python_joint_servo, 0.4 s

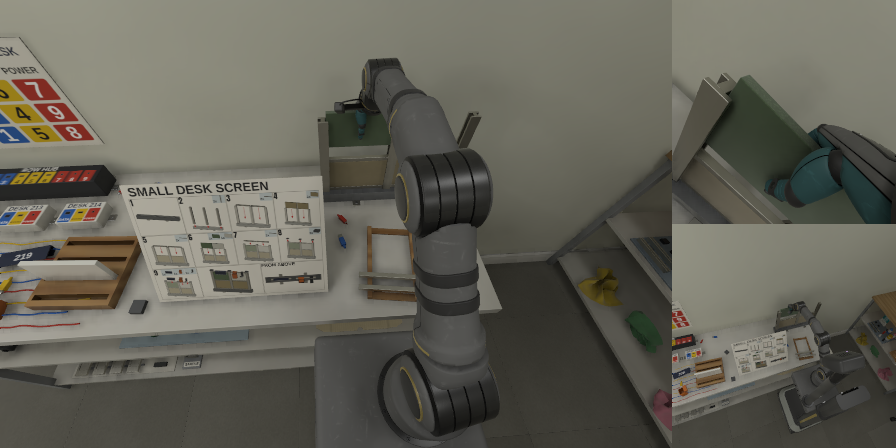R joints -11 31 -9 71 4 43 4, 635 53 240, -2 3 -100, 100 -2 -2, 8, tips 13 29 104, 18 49 106, 3 50 105. Torso joints 581. Base. Camera 13 154 694, 59 -4 -81, -6 -100 0
arm.servo_j([-0.184, 0.544, -0.161, 1.233, 0.072, 0.749, 0.068])
arm.gripper.move(0.008)
arm.move_thumb(0.013, 0.029, 0.104)
arm.move_index(0.018, 0.049, 0.106)
arm.move_middle(0.003, 0.050, 0.105)
torso.move(0.581)
base.move(0.000, 0.000, 0.000)

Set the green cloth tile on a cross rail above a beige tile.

arm.servo_j([-0.186, 0.566, -0.156, 1.330, 0.075, 0.629, 0.067])
arm.gripper.move(0.000)
arm.move_thumb(0.015, 0.038, 0.102)
arm.move_index(0.017, 0.041, 0.104)
arm.move_middle(0.004, 0.049, 0.104)
